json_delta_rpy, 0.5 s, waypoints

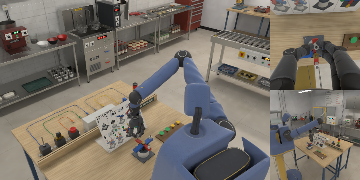R 589 -17 162, 1 -8 -100, 9 -99 8, 5, tips 0 -14 176, 15 13 177, -15 13 177. Base. Camera -509 672 1372, 72 -44 -53, -53 -85 -1

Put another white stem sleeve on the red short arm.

{"arm": {"position": {"x": 0.1, "y": -0.1, "z": -11.6}, "grip": 0.00, "thumb": {"thumb_x": 0.0, "thumb_y": 8.2, "thumb_z": -3.8}, "index": {"index_x": 0.0, "index_y": -6.2, "index_z": -1.9}, "middle": {"middle_x": 0.0, "middle_y": -6.0, "middle_z": -2.0}}}
